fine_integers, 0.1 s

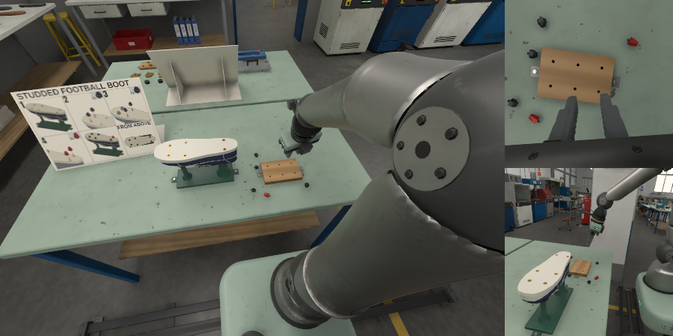R 416 -68 151, 29 -4 -95, 21 -97 11, 26. Camera 7 138 632, 60 -10 -79, -16 -99 0
41572,-6762,15071,30111,3479,4465,2619

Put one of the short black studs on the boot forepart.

45160,-3787,12672,30352,3563,4869,2619
